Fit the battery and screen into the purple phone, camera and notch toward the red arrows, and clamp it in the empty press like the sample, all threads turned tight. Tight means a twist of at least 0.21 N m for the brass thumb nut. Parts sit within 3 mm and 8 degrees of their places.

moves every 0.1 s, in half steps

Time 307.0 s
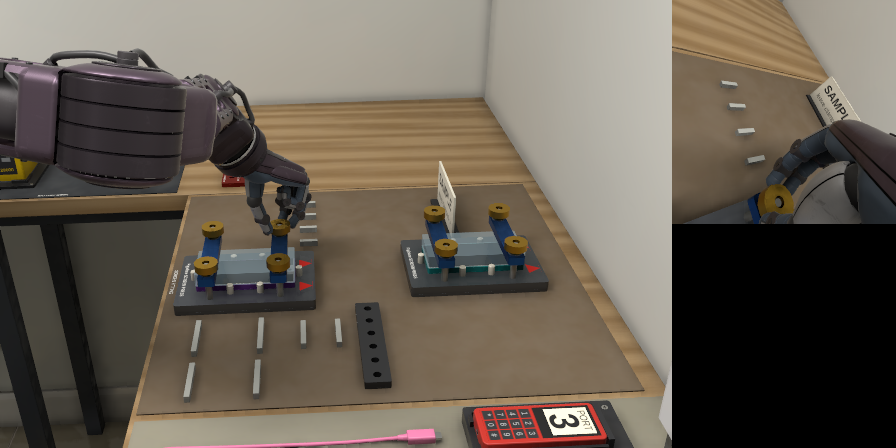C529 R478619466500600500577499564019t510524604i521554605m505558606r492536547l482535543e458554386

Rt499497500i500503500m501503500
Rt499496500i500505500m501505500
Rt501491500i500510500m500509500r500499502l501498502
Rt502492500i499510500m499505500r500499505l500499502
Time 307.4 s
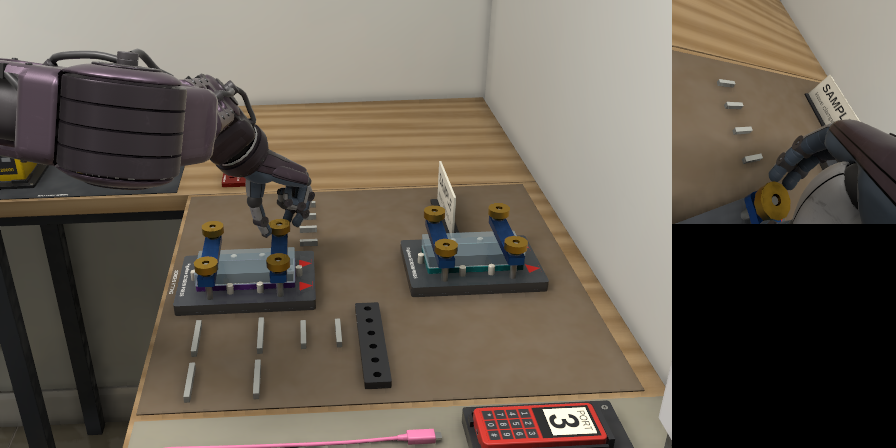C529 R478619466500600500577500564033t510517604i521562605m506565606r492534549l482534544e458554386

Rt502495500i499506500m499501499l500499505
Ri499501500l500499504
Rt501500500m500499500r500500502l500500502
Rr500500502l501499502
Ri500499500l500500501
Rr500500502
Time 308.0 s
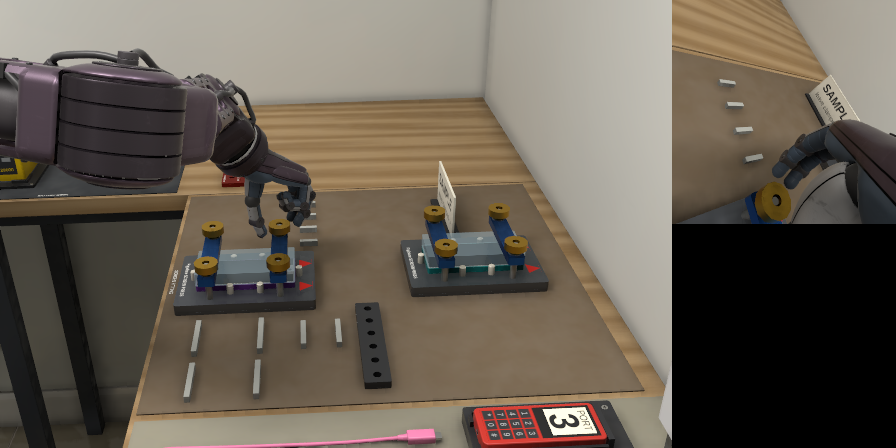C529 R478619466500600500577500564037t512514604i520564605m505564605r492534555l482533549e458554386

Rl500500501
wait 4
R497502501
hold
hold
